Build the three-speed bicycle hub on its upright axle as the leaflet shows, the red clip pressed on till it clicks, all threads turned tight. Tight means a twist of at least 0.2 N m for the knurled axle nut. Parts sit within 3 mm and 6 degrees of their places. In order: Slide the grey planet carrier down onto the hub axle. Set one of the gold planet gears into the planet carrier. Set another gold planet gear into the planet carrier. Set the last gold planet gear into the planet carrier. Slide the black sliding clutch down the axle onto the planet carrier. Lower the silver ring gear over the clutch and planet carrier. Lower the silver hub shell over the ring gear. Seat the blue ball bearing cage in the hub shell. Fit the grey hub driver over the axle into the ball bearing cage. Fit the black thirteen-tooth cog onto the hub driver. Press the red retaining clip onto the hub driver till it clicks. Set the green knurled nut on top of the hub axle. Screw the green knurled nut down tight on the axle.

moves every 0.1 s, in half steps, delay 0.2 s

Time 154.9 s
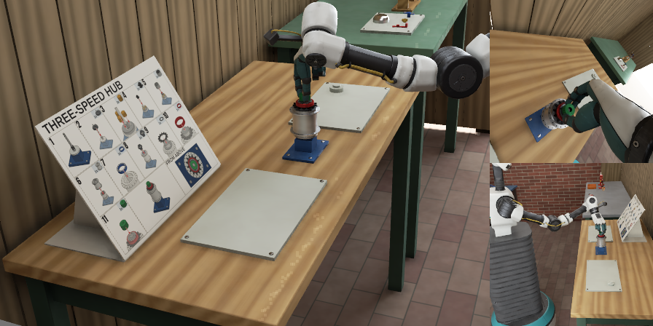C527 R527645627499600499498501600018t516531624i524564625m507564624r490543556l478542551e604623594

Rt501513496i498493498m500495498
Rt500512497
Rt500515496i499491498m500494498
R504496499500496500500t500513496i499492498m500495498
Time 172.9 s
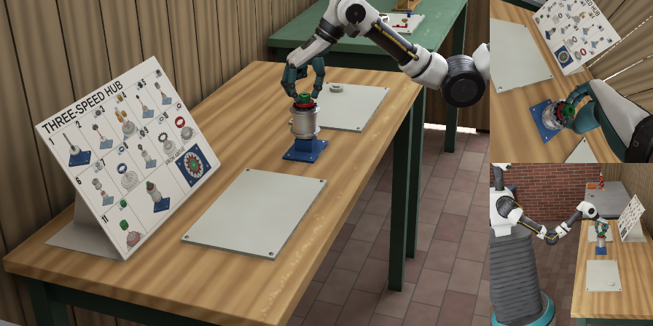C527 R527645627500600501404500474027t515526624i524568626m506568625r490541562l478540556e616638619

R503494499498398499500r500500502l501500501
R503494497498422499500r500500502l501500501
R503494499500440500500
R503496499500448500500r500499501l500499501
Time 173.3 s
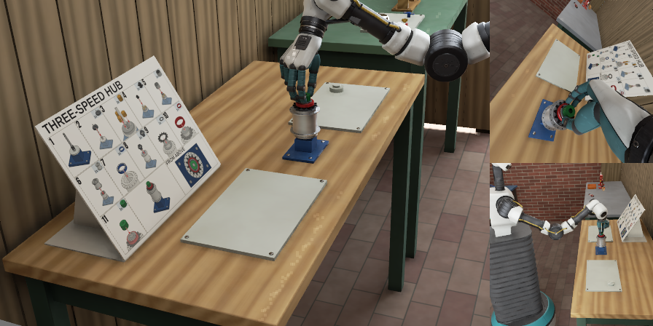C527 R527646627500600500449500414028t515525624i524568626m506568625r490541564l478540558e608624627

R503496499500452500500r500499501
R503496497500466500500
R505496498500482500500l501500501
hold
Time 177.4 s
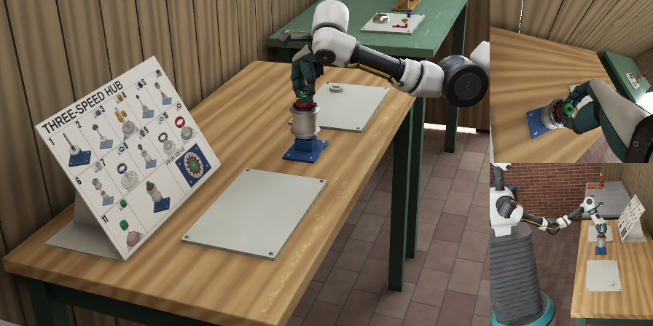C527 R527646627500600499458501591027t516526625i524568626m506568625r490543556l478542551e609632596

R501496498502384501500r500499506
R501496498499386502500l500500502
R501496498499386502500r500499504l500500502
R503496499500386500500r500500502
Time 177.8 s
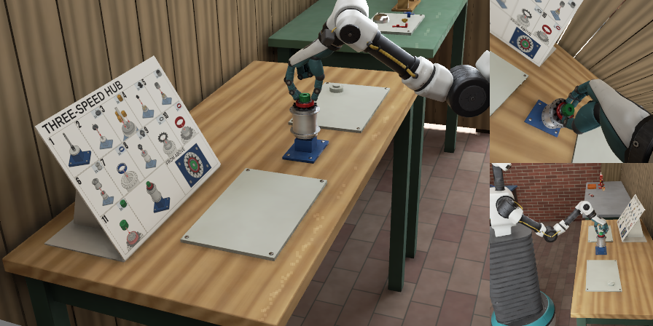C527 R527646627500600500406500533028t516525625i524568626m506568625r490542561l479539556e615640606

R503496499498386499500r500500502l500500502
R503494499498386499500
R503494499498388499500l501500501
R503494499498400499500l501500501
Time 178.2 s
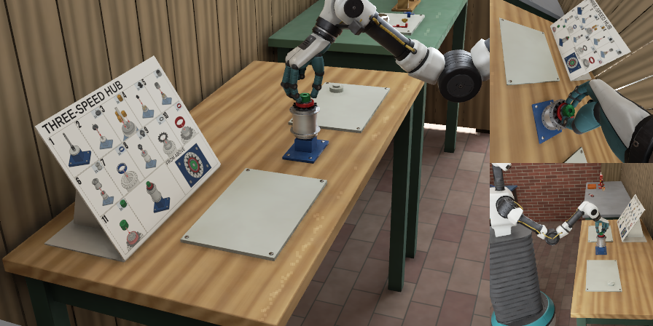C527 R527646627500600501411500455028t516525625i524568626m506568625r490541565l478539558e615636623

R503496497498422499500
R503496499500440500500
R503496499502448501500
R503494499502450501500
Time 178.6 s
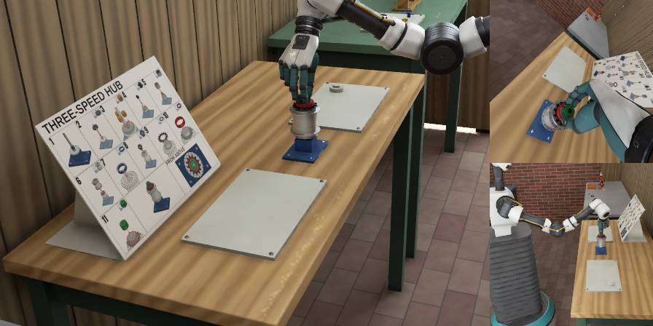C527 R527646627500600500459500409028t516525625i524568626m506568625r490541566l479539559e606621627

R503496497500464500500
hold
R505496498
hold
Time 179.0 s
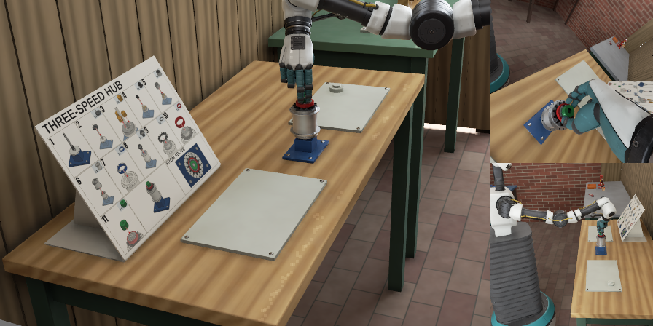C527 R527645627500600500491500400028t516525625i524568626m506568625r490541566l479539559e599605624

R505496498
hold
Rt499503499i500498499m500499500
R505498498500504500500t501521494i499489497m500491497r500500498l500500499
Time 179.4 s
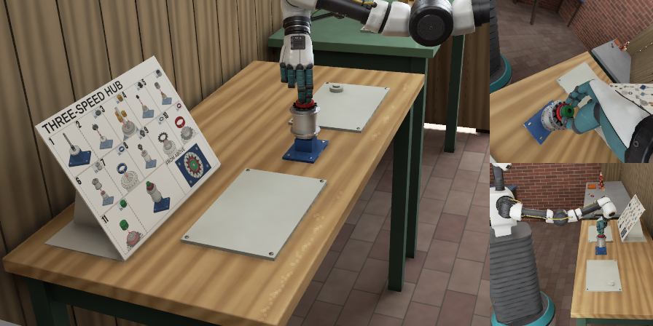C527 R527645627500600500493500400028t516525625i524568626m506568625r490541566l479539559e599605624

R505500498500514500500t500504500i500497500m500497500r500499500l500499500
R503498497499532502500t502525491i499490497m499490496r500500499l500500499
R504498495500550500500t506543477i497480492m499481491r500500497l501500497
R504498495500568500500t507548471i497477489m499478488
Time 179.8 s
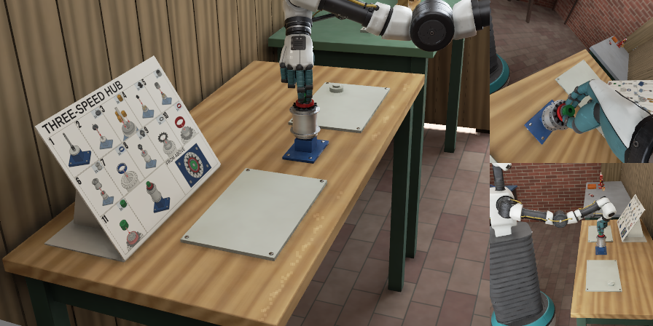C527 R527646627500600500486500401021t515529624i523564625m506565625r490540565l478539559e600608625

R502496494500582500500t507543476i497478491m499479490r500500497
R502496494500592500500t507538481i496482493m498482492r500500497l501501498
R502496494500602500500t509532486i495487496m497484494l501501498
R499498496500608500500t509524491i496490497m500488496r500500497l500500498
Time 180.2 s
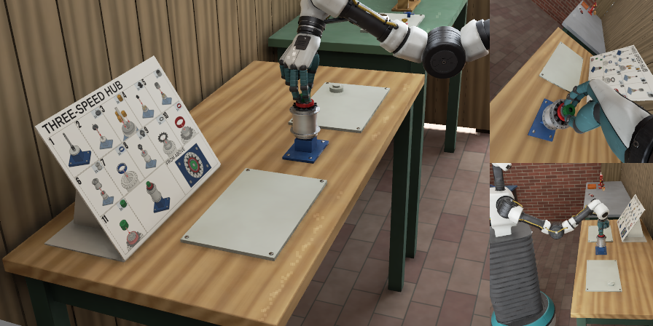C527 R527646627500600500441500419016t511532623i526561624m506565624r490540562l479539556e608625628

R499498496500608500500t508516495i498493498m500492497l500500498
R501498496500610500500t506511497i499495498m501495498r500501497l500500498
R501498496502610501500t504508498i499496499m501497499l500501498
R503498497502610501500t503506499i499497499m500498499
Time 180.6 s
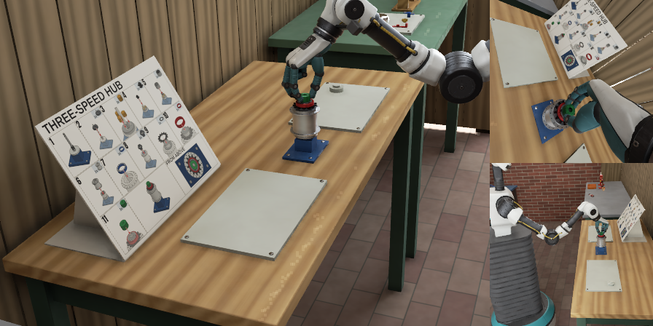C527 R527646627500600499402500480018t515531624i524563625m506564625r490540559l479540553e616638620

R503498497501610498500t503509498i498495499m500496499r500501499l500501499
R503498497501610498500t503515495i498491497m500492497r500502499
R503498499503610499500t503520493i498488496m500490496l500501500
R503498499503610499500t503519493
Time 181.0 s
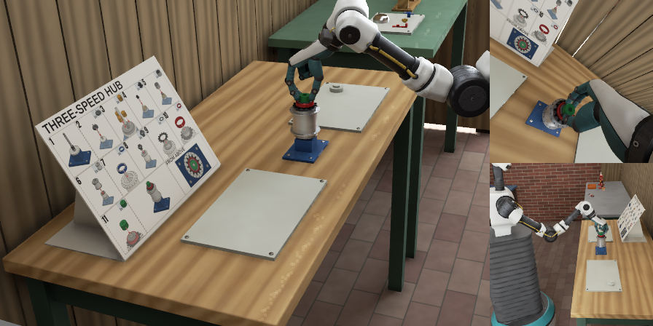C527 R527646627500600498416501554019t516531624i524565625m506565625r490542557l478541551e615640604

R503496499501612498500t503522492i498486496m500489496
R503496499501606498500t502523492
R503496499501592498500t502523491i498486495
R503496497500582500500t502521492i498488496m499490496l500500499
